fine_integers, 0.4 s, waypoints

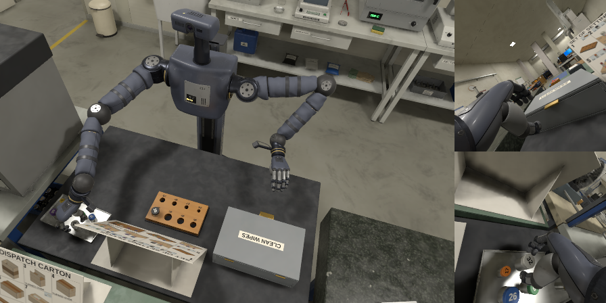R 753 -316 847, 0 0 -100, 81 -59 0, 42, tips 15 18 124, 24 75 125, 6 76 125, -10 40 66, -21 40 59. L 397 439 957, 70 15 -70, -68 -15 -72, 50, tips 15 -15 124, 21 -79 126, 4 -79 125, -12 -80 122, -27 -82 110. Base. Camera 1116 363 2005, -62 -12 -77, -27 96 6
75290,-31645,84711,28006,14223,-19,4236,1481,1790,12425,2382,7499,12546,628,7555,12486,-1007,3989,6605,-2124,3955,5919,39684,43942,95732,-18974,15357,-6534,4956,1460,-1452,12434,2113,-7926,12571,431,-7890,12529,-1237,-8001,12179,-2738,-8209,10956,0,0,0

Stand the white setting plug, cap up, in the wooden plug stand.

75307,-31679,84770,28009,14218,-11,2826,1489,2527,12428,2382,6622,12547,625,6862,12485,-1018,4015,6557,-2161,3956,5849,39689,43953,95725,-18974,15356,-6535,4947,1477,-1506,12434,2110,-7945,12572,434,-7898,12526,-1235,-8020,12181,-2730,-8213,10956,-1,0,1
